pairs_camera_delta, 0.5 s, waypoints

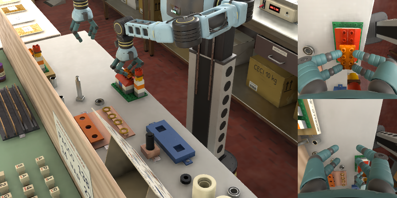R -279 -274 1638, 2 82 57, 88 -28 38, 40, tips 19 -28 131, 19 28 131, -19 27 131, -19 -27 131. L -89 -105 1593, 2 82 57, 85 -31 42, 20, tips 19 18 109, 19 -18 109, -19 -18 109, -19 18 109. Base. Camera 899, -2 -82 -57

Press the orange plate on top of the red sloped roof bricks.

R: position x=+0 y=+0 z=+0 grip=-1 thumb thumb_x=+0 thumb_y=+0 thumb_z=+0 index index_x=+0 index_y=+0 index_z=+0 middle middle_x=+0 middle_y=+1 middle_z=+0 ring ring_x=+0 ring_y=+0 ring_z=+0 | L: position x=-2 y=+2 z=+6 rotation rx=+0.3 ry=+0.3 rz=+0.2 grip=-15 thumb thumb_x=+0 thumb_y=-8 thumb_z=-5 index index_x=+0 index_y=+11 index_z=-8 middle middle_x=+0 middle_y=+11 middle_z=-7 ring ring_x=+0 ring_y=-10 ring_z=-7 | base forward=+0 left=+0 turn_left=+0.0
